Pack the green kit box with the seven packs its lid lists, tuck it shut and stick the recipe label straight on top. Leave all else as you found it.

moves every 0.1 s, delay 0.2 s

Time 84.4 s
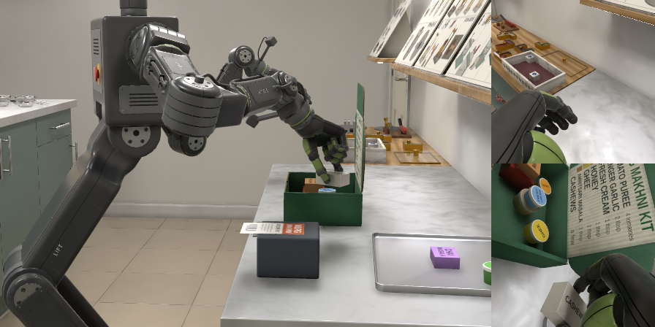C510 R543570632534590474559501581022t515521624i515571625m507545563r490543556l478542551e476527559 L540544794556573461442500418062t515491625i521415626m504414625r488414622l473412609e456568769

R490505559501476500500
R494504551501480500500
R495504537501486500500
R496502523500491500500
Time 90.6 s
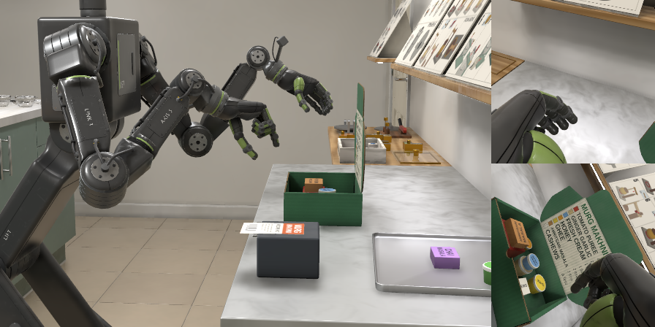C510 R509558654548586486576467555031t515515624i515579625m506544574r490540566l479539559e429565596 L549544756536573442415500448062t515491625i521415626m504414625r488414622l473412609e462568766

hold
hold
hold
hold
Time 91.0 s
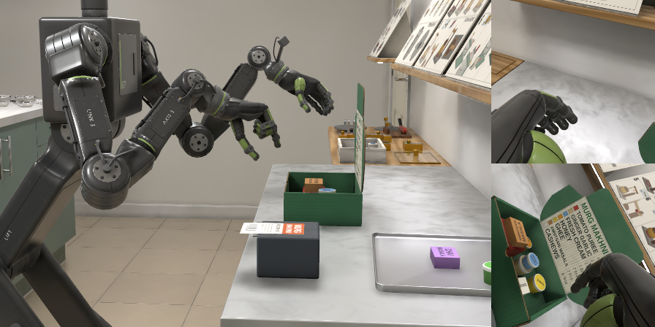C510 R509558653548587486576467556031t515515624i515579625m506544574r490540566l479539559e429565596 L549544756536573442415500447062t515491625i521415626m504414625r488414622l473412609e462568766

Rt500499500i500501500m500500501
Rt500494501i501507501m500500510r500500503l500500501
Rt500485501i503516501m499508530r499501523l501498513
Rt500478499i505523499m498536546r496524549l499508536
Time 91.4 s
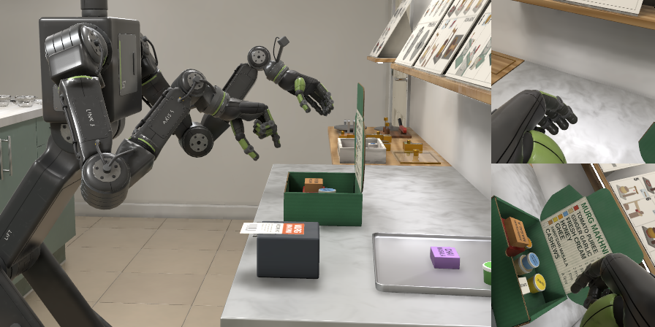C510 R509558653548587486576467556032t515515624i515579625m506544574r490540566l479539559e429565596 L549544756536573442415500447062t515491625i521415626m504414625r488414622l473412609e462568766

Rt500479498i505517499m498559540r497553552l495538547
Ri503511498m499553521r498565532l491565530
Rr500542509l493557509
Rm500512499r501521498l498530495
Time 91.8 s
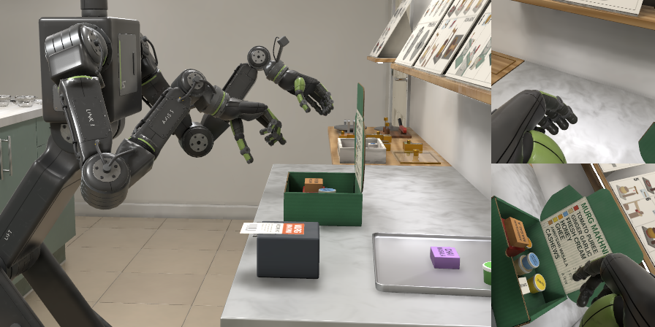C510 R509558654548587486576467556078t515494624i520601625m504574621r487559614l478545595e429565596 L549544756536573442415500447062t515491625i521415626m504414625r488414622l473412609e462568766

Rr500507498l501508496
Ri500501500r500505499l501504498
R501497501501501499500t500510501i500489501m500488500r500490500l500494503 L499499499t500498500i500501500m500501500r500501500l500501500
R505494504502502497500t500511501i500488501r500488500l499495503 L499500496499498499500t500494500i500503500m500502500
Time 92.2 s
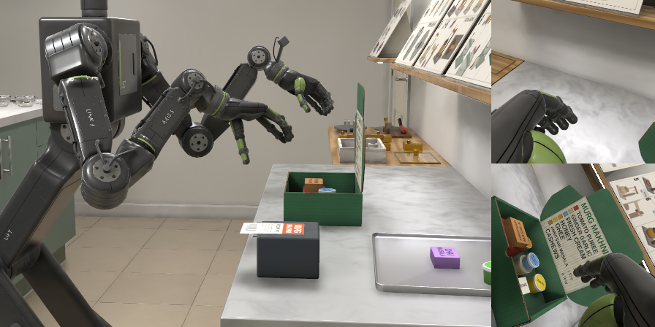C510 R509558654548587486576467556096t515488623i521605624m504606625r487605622l472599605e429565596 L549544756536573442415500447062t515491625i521415626m504414625r488414622l473412609e462568766

R512490509504504494500t500514501i500487500m500487500r500489500l500495503 L499501492497496497500t500499500i500501500m500501500
R521484515508506490500t500504501i500501500m500500501r500495500l500498501 L499503488496494496500e489508497
R529478520510508487500t500509500i500498500m500498500r500495500l500498501 L499505484495493496500e485510500
R535474524512510485500t500502500 L499507480494491495500e482511495
